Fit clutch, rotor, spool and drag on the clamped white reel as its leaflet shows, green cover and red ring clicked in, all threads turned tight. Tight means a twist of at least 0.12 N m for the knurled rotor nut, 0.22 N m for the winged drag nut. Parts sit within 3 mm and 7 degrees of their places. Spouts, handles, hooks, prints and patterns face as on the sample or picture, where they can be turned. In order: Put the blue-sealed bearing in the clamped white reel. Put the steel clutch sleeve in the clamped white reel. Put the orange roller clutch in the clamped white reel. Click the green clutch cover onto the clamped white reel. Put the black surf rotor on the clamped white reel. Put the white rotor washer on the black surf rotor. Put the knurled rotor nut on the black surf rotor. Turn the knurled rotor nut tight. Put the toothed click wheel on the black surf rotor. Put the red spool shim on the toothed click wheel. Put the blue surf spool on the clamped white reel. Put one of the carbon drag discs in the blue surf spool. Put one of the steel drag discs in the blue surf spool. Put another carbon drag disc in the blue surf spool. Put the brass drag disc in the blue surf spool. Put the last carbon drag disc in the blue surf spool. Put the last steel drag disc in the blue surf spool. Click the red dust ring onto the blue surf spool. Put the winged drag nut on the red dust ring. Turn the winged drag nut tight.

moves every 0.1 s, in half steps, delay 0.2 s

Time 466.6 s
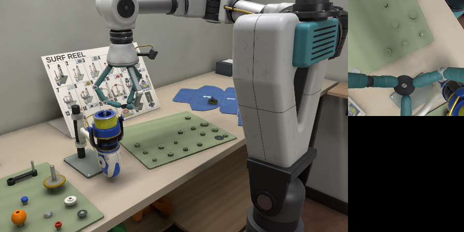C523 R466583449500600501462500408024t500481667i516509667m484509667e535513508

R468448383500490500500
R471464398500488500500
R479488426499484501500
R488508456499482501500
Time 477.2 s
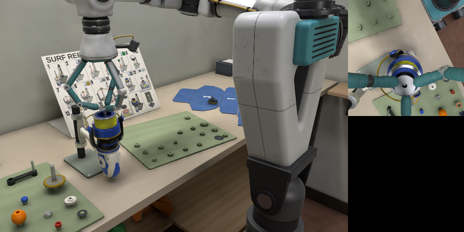C523 R458575422500600501475501403024t500481667i516509667m484509667e514506490

R500510497
Rt500504498i495496498
hold
hold
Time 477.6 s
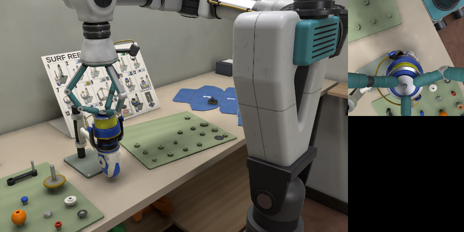C523 R458577422500600500475501403024t500481667i516509667m484509667e514508490

Rt500503498i496497498m503498498
Rt500501499i499499499m501499499
Rt500499500i501500500m499500500
Ri501501500m499501500
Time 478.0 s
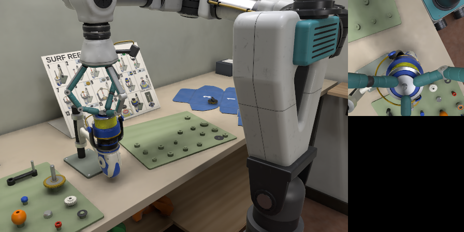C523 R458577422500600500475501403024t500481666i516509667m484509667e514508490

Rt500498500i502502500m498502500
Rt500497500i503502500m497502500
Rt500498501
Rt500499501m498501501
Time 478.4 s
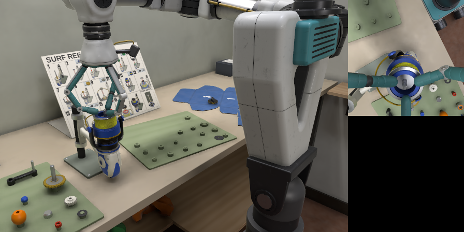C523 R458577422500600500475501403028t500479666i518510667m483510667e514508490

Rt500499501
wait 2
R501476499t500499500i501501500m499500500
R506456500
R525456515
R550476532
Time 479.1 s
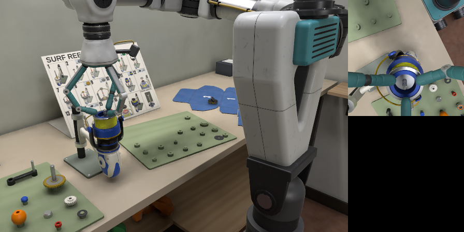C523 R458577422500600501475501403033t500477668i520511667m480511668e514508490

R576502552
R592520564
R601532570
R603538572
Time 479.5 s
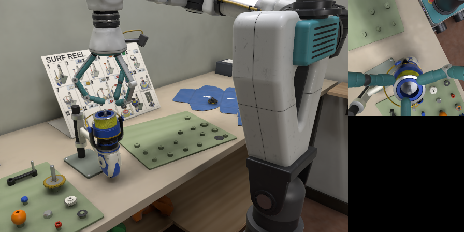C523 R464572427500600501475500403035t500476668i521512667m480511668e520505496

R602542571
R602544568
R601546567
R601548567
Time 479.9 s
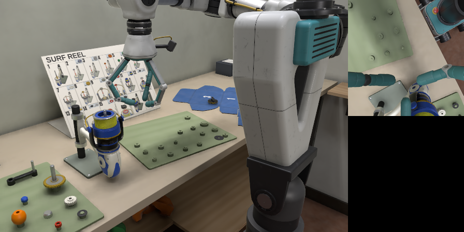C523 R482578440499600500475500403035t500476668i521512667m480511668e537510509

R598552567
R598556567
R597558565
R598556564
